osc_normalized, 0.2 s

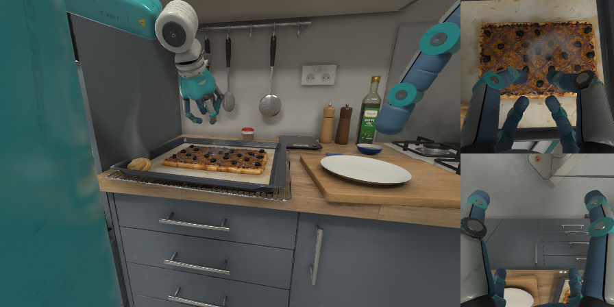R 284 55 216, 0 0 -100, 0 100 0, 126, tips 0 -73 123, 72 0 123, 0 72 123, -72 0 123. L 381 563 172, 45 37 -81, 89 -18 41, 35, tips 0 24 123, 24 0 123, 0 -24 123, -24 0 123. Camera 128 78 232, 53 79 -29, 83 -56 0

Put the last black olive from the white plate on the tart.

[0.000, 0.000, 0.000, 0.000, 0.000, 0.000, -1.00, 0.000, 0.000, 0.000, 0.000, 0.000, 0.000, 0.000, 0.000, 0.000, 0.000, 0.000, 0.000, -0.039, -0.014, 0.008, 0.006, -0.008, -0.004, 0.45, 0.000, 0.000, 0.000, 0.000, 0.000, 0.000, 0.000, 0.000, 0.000, 0.000, 0.000, 0.000]
